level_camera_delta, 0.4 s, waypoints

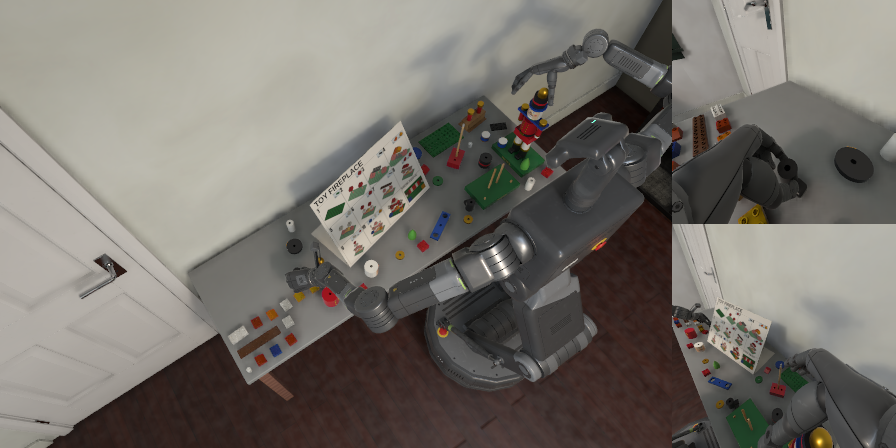R 521 1270 1074, -24 87 -44, -88 0 48, 96, tips 15 -12 123, 21 106 124, 4 106 125, -13 107 122, -28 104 102. L -275 1643 646, -14 87 48, 96 0 28, 16, tips 15 -25 125, 15 -67 126, 6 -44 74, -10 -40 66, -21 -39 60. Base. Camera 1684, -7 89 45, 100 8 0

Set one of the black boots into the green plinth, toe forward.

R500500500500500500500t500500500i500500500r500500500l500500500 L504495500499500500484t501486496i502513496m500500495r500500495l501499495 B500500500
